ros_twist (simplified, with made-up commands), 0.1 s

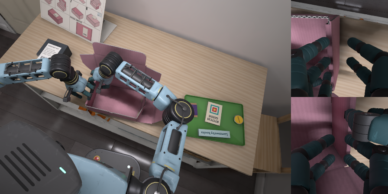R 461 93 89, 2 40 -92, -2 92 40, 14, tips 19 -15 131, 19 15 131, -19 15 131, -19 -15 131. L 390 133 90, 0 -15 -99, 1 99 -15, 26, tips 19 19 131, 19 -23 132, -19 -23 132, -19 20 131. Base. Camera 123 -167 862, 38 3 -92, 22 -97 6

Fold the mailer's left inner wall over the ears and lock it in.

right_twist: {linear: {x: 0.000, y: 0.000, z: 0.000}, angular: {x: 0.00, y: 0.00, z: 0.00}}
right_gripper: {position: 0.000}
right_thumb: {thumb_x: 0.000, thumb_y: 0.000, thumb_z: 0.000}
right_index: {index_x: 0.000, index_y: 0.000, index_z: 0.000}
right_middle: {middle_x: 0.000, middle_y: 0.000, middle_z: 0.000}
right_ring: {ring_x: 0.000, ring_y: 0.000, ring_z: 0.000}
left_twist: {linear: {x: 0.001, y: 0.001, z: -0.016}, angular: {x: 0.00, y: 0.00, z: 0.00}}
left_gripper: {position: 0.011}
left_thumb: {thumb_x: 0.000, thumb_y: 0.000, thumb_z: 0.000}
left_index: {index_x: 0.000, index_y: 0.010, index_z: -0.005}
left_middle: {middle_x: 0.000, middle_y: 0.000, middle_z: 0.000}
left_ring: {ring_x: 0.000, ring_y: 0.000, ring_z: 0.000}
cmd_vel: {linear: {x: 0.000, y: 0.000}, angular: {z: 0.00}}
